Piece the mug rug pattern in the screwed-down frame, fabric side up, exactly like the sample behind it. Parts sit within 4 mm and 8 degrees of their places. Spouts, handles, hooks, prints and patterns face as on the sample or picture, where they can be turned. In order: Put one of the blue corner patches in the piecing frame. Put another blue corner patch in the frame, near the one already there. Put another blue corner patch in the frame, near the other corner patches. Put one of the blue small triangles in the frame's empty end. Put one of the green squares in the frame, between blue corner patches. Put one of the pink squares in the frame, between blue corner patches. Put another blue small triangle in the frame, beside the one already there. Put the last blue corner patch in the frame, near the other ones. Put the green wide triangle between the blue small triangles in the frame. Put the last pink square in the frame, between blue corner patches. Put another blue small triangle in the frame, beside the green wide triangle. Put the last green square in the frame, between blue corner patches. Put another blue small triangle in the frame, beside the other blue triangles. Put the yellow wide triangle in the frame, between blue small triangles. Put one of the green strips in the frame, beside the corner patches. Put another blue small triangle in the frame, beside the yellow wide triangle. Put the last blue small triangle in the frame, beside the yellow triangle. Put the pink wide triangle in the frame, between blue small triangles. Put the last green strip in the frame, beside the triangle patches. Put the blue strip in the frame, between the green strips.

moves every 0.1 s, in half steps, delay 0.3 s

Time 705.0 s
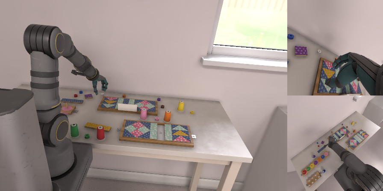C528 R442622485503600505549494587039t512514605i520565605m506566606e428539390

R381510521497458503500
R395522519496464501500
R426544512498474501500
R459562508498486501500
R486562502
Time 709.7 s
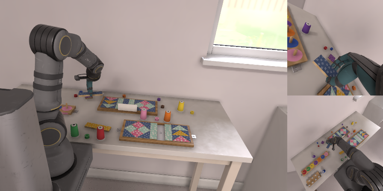C528 R436622477499600499464500593029t513518604i520559605m506559606e434538387

R614500441498458501500
R613500439498458501500e576528496
R614500441498458501500e580532495
R612500441498458499500
R610500442498458499500
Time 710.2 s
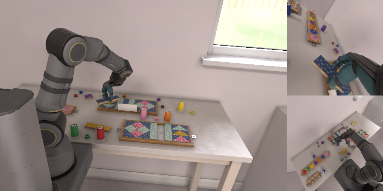C528 R461622464497600499436499576029t512518605i520559605m506559606e446541387

R612502441498458501500
R612500441498458501500
R612500441496458501500
R610500442496458499500
R609506444498458499500t501503500
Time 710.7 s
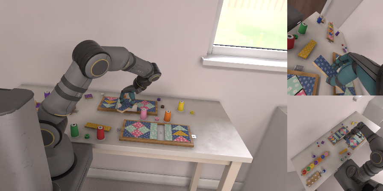C528 R486622451498600497414500552029t512518605i520559605m506559606e463549386

R610518444498458499500
R603536448498460499500
R589558454498466499500
R562566469498474499500
R535558483
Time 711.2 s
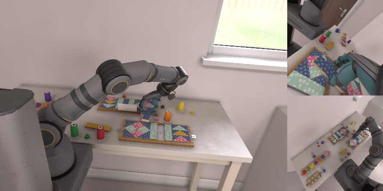C528 R511623438499600495402500522029t512518605i520559605m506559606e477564390

R511538497
R502520501
hold
hold
hold
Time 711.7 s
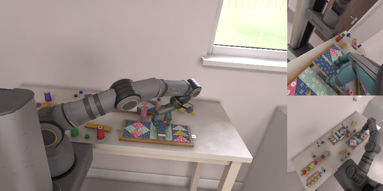C528 R524635431499600493400500504029t513518605i520559605m506559606e485580395

hold
hold
hold
R498498501
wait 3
R499502502502500499500
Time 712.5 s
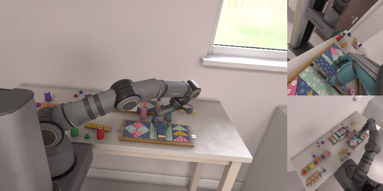C528 R524636431500600493400500504029t513518605i520559605m506559606e485580395

R499506502503500497500
R498510501
R500512500
R501510502
R499506504
R499500504
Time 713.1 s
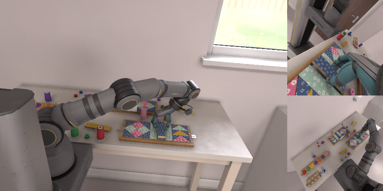C528 R524637431501600495400502505029t513518605i520559605m506559606e484579394

hold
Rt500501500i500499500m500499500
Rt500499500i500501500m500501500
Rt500498500i500502500m500502500
Rt500498500i500502500m500502500
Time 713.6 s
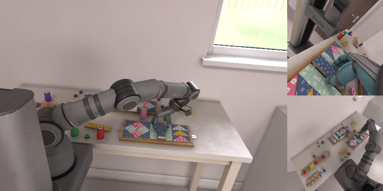C528 R524638431501600495400502505029t513518605i520559605m506559606e485579394

Rt500497500i500503500m500503500
Ri500503500m500504500
hold
hold
Ri500501500
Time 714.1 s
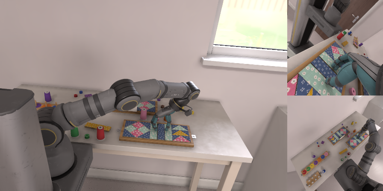C528 R524638431501600495400502505035t512515605i520562605m506562606e485579394

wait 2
R498468501
R498438501t500499500i500502500m499501500
R498412501t500493500i500507500m499507500
R498410501t500488500i500513500m500512500
R498426501502502499500t500486500i500514500m500514500e486480510
R498456501t500490499
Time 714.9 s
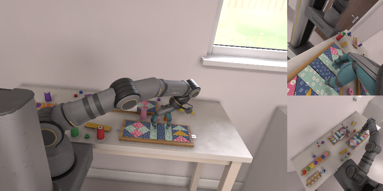C528 R524634431501600495400502505038t512514605i520565605m506565606e484578394

R498482501
R500496500
hold
hold
hold
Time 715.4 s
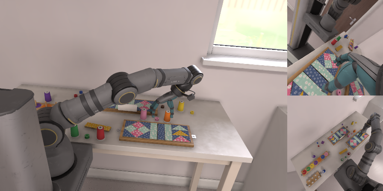C528 R523620431502600496400502506068t512499605i520580606m505580606e482574396

hold
hold
hold
hold
hold
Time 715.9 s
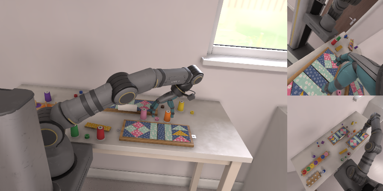C528 R524620431502600496400502505069t512499604i520580605m505580606e482574396

hold
hold
hold
hold
hold
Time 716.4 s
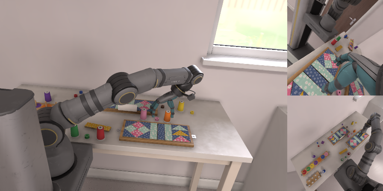C528 R524620431502600496400502505069t512499604i520580605m505580606e482574396

done
